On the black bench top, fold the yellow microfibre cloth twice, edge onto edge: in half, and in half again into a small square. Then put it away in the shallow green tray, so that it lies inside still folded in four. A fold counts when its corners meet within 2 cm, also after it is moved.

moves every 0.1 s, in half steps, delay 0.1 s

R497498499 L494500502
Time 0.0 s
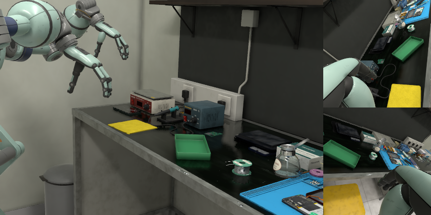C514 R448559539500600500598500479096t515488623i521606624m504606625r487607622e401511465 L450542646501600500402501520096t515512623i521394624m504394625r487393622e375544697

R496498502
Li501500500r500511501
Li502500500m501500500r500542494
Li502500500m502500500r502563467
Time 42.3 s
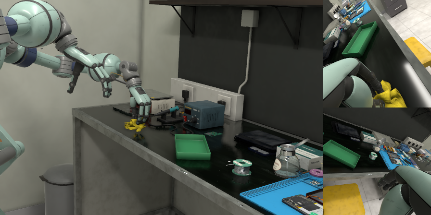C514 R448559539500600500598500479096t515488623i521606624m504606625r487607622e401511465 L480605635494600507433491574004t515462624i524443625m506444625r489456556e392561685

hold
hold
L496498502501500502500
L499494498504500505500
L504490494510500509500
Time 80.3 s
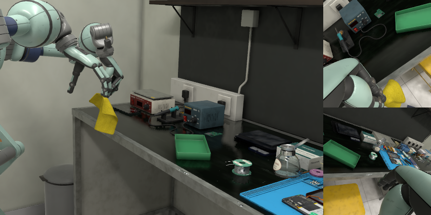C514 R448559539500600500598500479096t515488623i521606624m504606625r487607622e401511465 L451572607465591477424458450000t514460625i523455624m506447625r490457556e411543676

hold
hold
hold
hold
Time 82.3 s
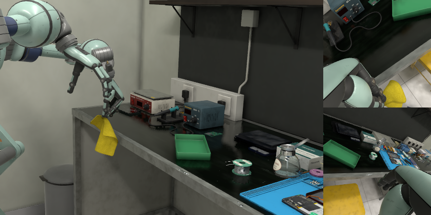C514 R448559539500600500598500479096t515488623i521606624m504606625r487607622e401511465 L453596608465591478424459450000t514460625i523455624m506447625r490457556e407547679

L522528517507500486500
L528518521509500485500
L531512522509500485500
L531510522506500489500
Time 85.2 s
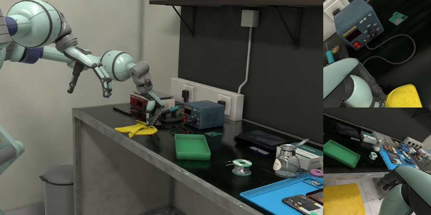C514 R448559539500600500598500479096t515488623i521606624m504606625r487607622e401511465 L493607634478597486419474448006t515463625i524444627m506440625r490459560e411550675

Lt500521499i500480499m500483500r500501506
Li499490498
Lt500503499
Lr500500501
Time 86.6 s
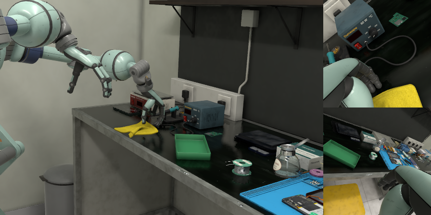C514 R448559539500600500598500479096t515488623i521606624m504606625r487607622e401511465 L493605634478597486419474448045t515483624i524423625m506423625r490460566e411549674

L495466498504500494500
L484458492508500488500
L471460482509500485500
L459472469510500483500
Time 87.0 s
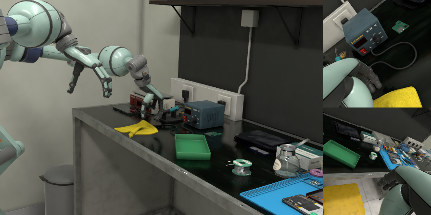C514 R448559539500600500598500479096t515488623i521606624m504606625r487607622e401511465 L491598633485599491417483447045t515483624i524423625m506423625r490460566e409547677

L451484460510500483500
L447494457510500483500
L454500463509500485500e512510486
L464502471507500491500e515504485
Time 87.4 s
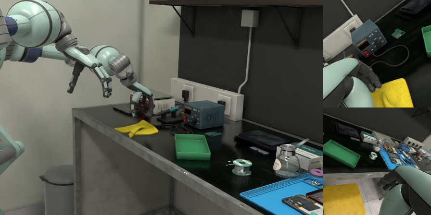C514 R448559539500600500598500479096t515488623i521606624m504606625r487607622e401511465 L482596625498600498416497446045t515483624i524423625m506423625r490460566e408548678

L479500485504500494500e516506482
hold
L496500500
hold
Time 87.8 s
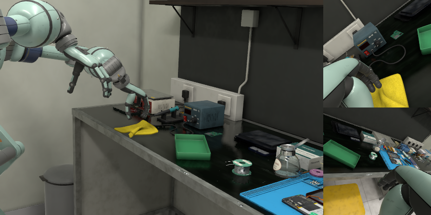C514 R448559539500600500598500479096t515488623i521606624m504606625r487607622e401511465 L480596623500600500416500446045t515483624i524423625m506423625r490460566e408548678

hold
L497498499500504500500t500503500i500496500m500497500
L497500497500510500500t500506500i500493500m500494500
L494504496500520500500t500506500
L494506496500528500500
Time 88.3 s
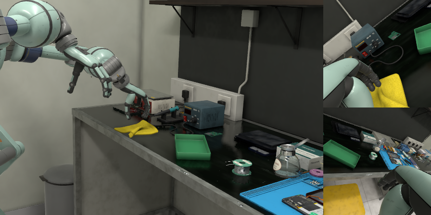C514 R448559539500600500598500479096t515488623i521606624m504606625r487607622e401511465 L479597622500600500412500452056t515488624i524418625m506418625r490460566e407547679

L494506496499534498500
L493506494499536498500
L493506494500536500500
L495506493500536500500
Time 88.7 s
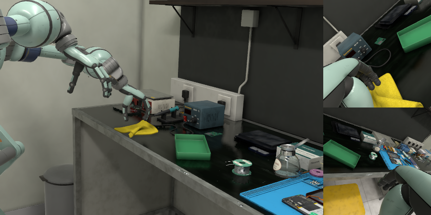C514 R447559539500600500598500479096t515488623i521606624m504606625r487607622e401511465 L479599621501600500403501476058t515489624i524417625m506417625r490460566e403547683

L495506493499536498500
L493506494499536498500
L494508496499532498500
L494512496500526500500
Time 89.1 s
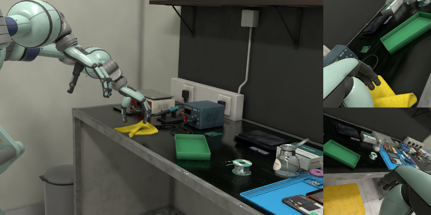C514 R448559539500600500598500479096t515488623i521606624m504606625r487607622e401511465 L478600619502600500400502501058t515489624i524417625m506417625r490460566e399546686

L497518497500518500500
L497520499500510500500
L496522502
L496524500
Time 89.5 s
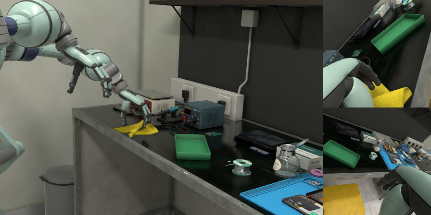C514 R448559539500600500598500479096t515488623i521606624m504606625r487607622e401511465 L478604619502600500401502510058t515489624i524417625m506417625r490460566e398546686

L497524499
L498520501
L498516501
L498510501
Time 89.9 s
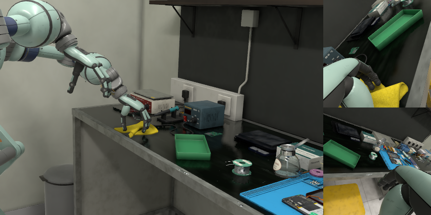C514 R448559539500600500598500479096t515488623i521606624m504606625r487607622e401511465 L478609619502600500401502510058t515489624i524417625m506417625r490460566e398548686

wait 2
Lt501501500m500499500
Lt501505500i500496500m500495500
L500500500t501509500i500491500m500490500
L502500499500498500500t500514500i500486500m500486500
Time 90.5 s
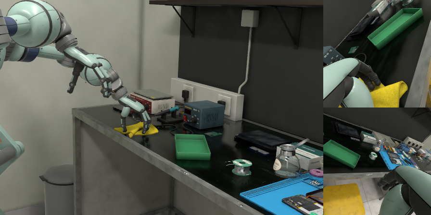C514 R448559539500600500598500479096t515488623i521606624m504606625r487607622e401511465 L478610619502600500401502510063t515492624i524414625m506414625r490460566e398548685

L504500498t500516499i500484499m500483499
L504500500500496500500t500517498i499484498m499483499
L504500500t501513497i500493499m499486498
L503500501499496498500t501507498i500502501e518504486
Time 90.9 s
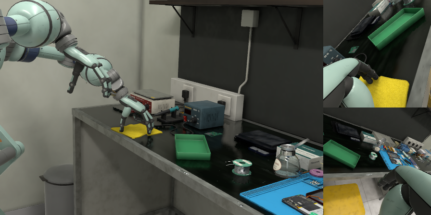C514 R448559539500600500598500479096t515488623i521606624m504606625r487607622e401511465 L479610619502600500400501508096t515511623i524393624m506395625r490460566e399549685

L504500500t501502499m500496499
L503498501500496500500t500489503m500505501
L502498499t499480505i500502501m501511503r500500497
L502500499t500478504i500503501m500513502
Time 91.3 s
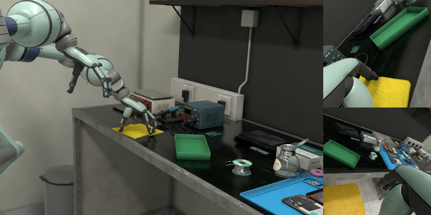C514 R447559539500600500598500479096t515488623i521606624m504606625r487607622e401511465 L480610619502600500400502506096t516510623i524400626m506392624r490460566e400548684

L500498500t500487502i500502500m500508501r500500497
L498496501t500495500i500499500m500503500r500500497
L498488501t500501499
L498480501t500503499m500499500r500500497
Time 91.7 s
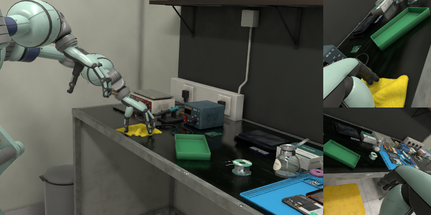C514 R447559539500600500598500479096t515488623i521606624m504606625r487607622e401511465 L481609618502600500400502505078t515495626i523403627m506402626r490460561e400548684

L498474501t500503499r500499498
L496474500t500512499i500497499m500497500r500500506
L496482500r500501506
hold
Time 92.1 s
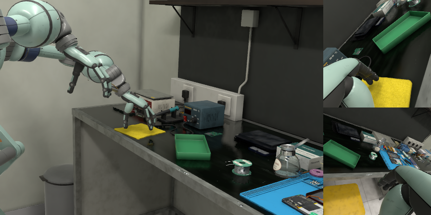C514 R447559539500600500598500479096t515488623i521606624m504606625r487607622e401511465 L481604618502600500400502506089t515504625i523401626m506400626r490460563e400547684

Lr500500502
L498498501
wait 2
L498498501
L500496500
hold
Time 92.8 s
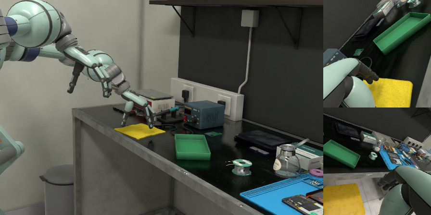C514 R448559539500600500598500479096t515488623i521606624m504606625r487607622e401511465 L481604618502600500400502506094t515508624i523401626m506399626r490460566e400547684

hold
hold
L496498502500494500500t500497500i500498499m500502499
L494496502500488500500t500493500i500502499m500506499
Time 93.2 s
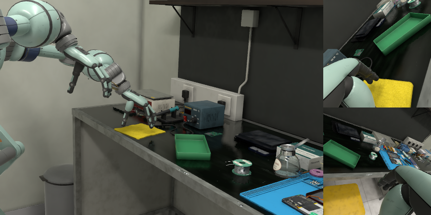C514 R448559539500600500598500479096t515488623i521606624m504606625r487607622e401511465 L481604618502600500400502504092t515507624i523401626m506399626r490460566e400547684

L493490503500480500500t500490500i500505499m500509500
L491488504500472500500t500490500i501504498m500510500
L491486504500466500500t500490500i501503498m500511500
L491486504500464500500t500489500i500504499m500511500
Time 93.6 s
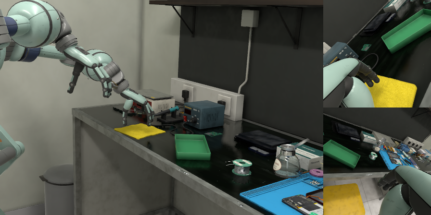C514 R448559539500600500598500479096t515488623i521606624m504606625r487607622e401511465 L480602619501600500401501485071t515495625i524408625m506411625r490460566e402548683

L492484506500462500500t500489500i500507500m500511500
L490484506501462502500t500492500i500510500m500505500
L490486506501464502500t500497500i500511500m500505500e532504472
L490486506500464500500t500498500i500505500
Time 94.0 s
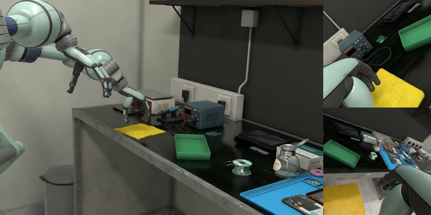C514 R448559539500600500598500479096t515488623i521606624m504606625r487607622e401511465 L478599620501600500409501459050t515485625i524418625m506421625r490460566e406548680

L491486504500466500500i500505500
L491488504501468502500t500491499i500504500m500504499r500500499
L493490503501476502500t499500500i500501500m501500500
L494492502500484500500t500501500i500501500m500499500
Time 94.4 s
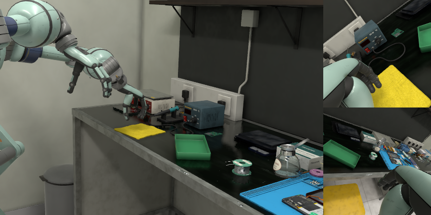C514 R448559539500600500598500479096t515488623i521606624m504606625r487607622e401511465 L477597621500600500420500440041t515480624i524423625m506425625r490460566e409549677

hold
L496498502500498500500r500500501
hold
hold
L501504502500498500500
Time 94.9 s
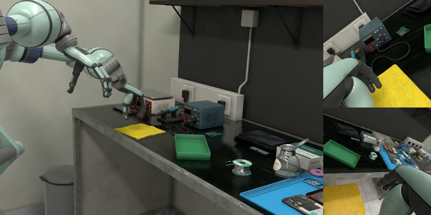C514 R448559539500600500598500479096t515488623i521606624m504606625r487607622e401511465 L477596621500600500422500437045t515483624i524424625m506423625r490460566e409549676

L504512505500494500500
L508522508500490500500
L510530513500486500500
L512534514500486500500
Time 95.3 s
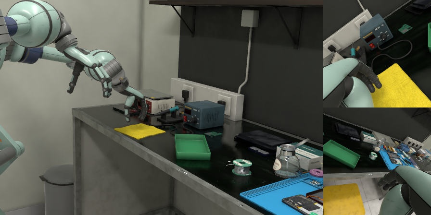C514 R448559539500600500598500479096t515488623i521606624m504606625r487607622e401511465 L479601623500600500427500432045t515483624i524424625m506423625r490460566e410551675

L512532512500488500500
L509528511
L509522511501496497500
L506518510
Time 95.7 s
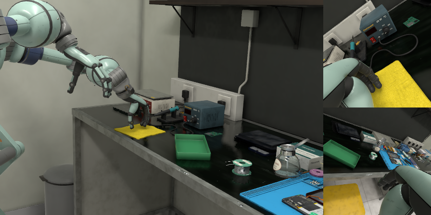C514 R448559539500600500598500479096t515488623i521606624m504606625r487607622e401511465 L481607625500600500431500428045t515483624i524424625m506423625r490460566e411553673

L505516507500500500500
L504512505
L502508504
Li500499500
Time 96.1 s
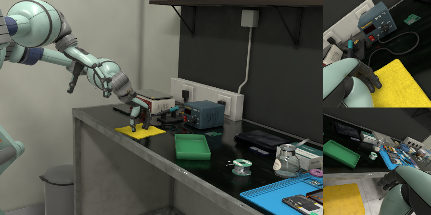C514 R447559539500600500598500479096t515488623i521606624m504606625r487607622e401511465 L483610626500600500431500428044t515483624i524424625m506423625r490460566e411554673

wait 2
L498504501t500498500i500501500m500501501
Lt500495500i500505500m500504501
L496504502m500504500
Lt500495500i500505500m500505500
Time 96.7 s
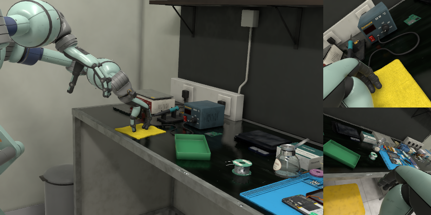C514 R447559539500600500598500479096t515488623i521606624m504606625r487607622e401511465 L483610627500600500431501428040t515481624i524427625m506426625r490460566e411554673

Lt500496500i500505500m500505500
Lt500496500i500505500m500505500
Lt500495500i500505500m500505500
Lt500495500i500505500m500505500
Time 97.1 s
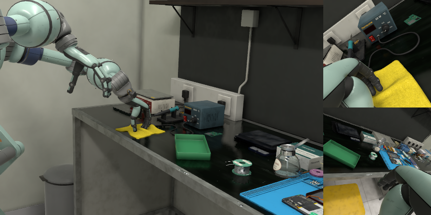C514 R447559539500600500598500479096t515488623i521606624m504606625r487607622e401511465 L483610627500600500431501428029t515477625i524433625m506432625r490460566e410554673

Lt500495500i500505500m500504500
Lt500495500i500505500m500504500
Lt500495500i500505500m500504500
Lt500495500i500505500m500504500
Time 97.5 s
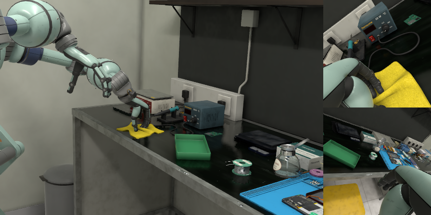C514 R447559539500600500598500479096t515488623i521606624m504606625r487607622e401511465 L483610627500600500431500428018t515471625i524439625m506438625r490460566e410554673

Lt500495500i500505500m500504500
Lt500494500i500505500m500504500
Lt500494499i500505500m500504500
Lt500494499i500505500m500504500
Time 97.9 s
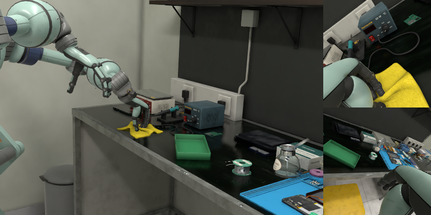C514 R447559539500600500598500479096t515488623i521606624m504606625r487607622e401511465 L483610627500600500431500428008t514466625i524445625m506443625r490460566e410554673

Lt501494500i500505500m500504501
Li500506499m500504500
Lt501499500i500506499m500505500
Lt501499499i499503499m500506499
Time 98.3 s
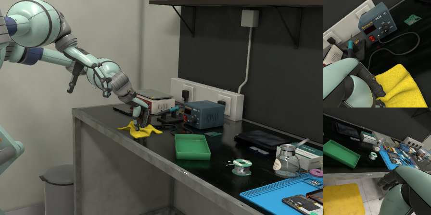C514 R447559539500600500598500479096t515488623i521606624m504606625r487607622e401511465 L483609627500600500431500428003t514465626i525449626m506446626r490460566e410554673

Lm500506499
Lt501491498i499503499m500502499
L496500500t502485496i499505498m500503497r500500498
L495492498500502500500t502480494i498507497m499505496r500500497
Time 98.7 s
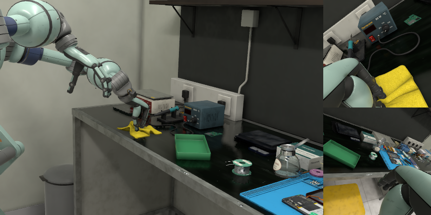C514 R447559539500600500598500479096t515488623i521606624m504606625r487607622e401511465 L483609627500600500431500428002t514467626i524451625m506449626r490460566e410554673

L495480498500504500500t502479493i497508497m499507496r500500497
L492466497500506500500r500500497e513488490
L491456495r500500497e512484493
L491452495498504501500r500500497
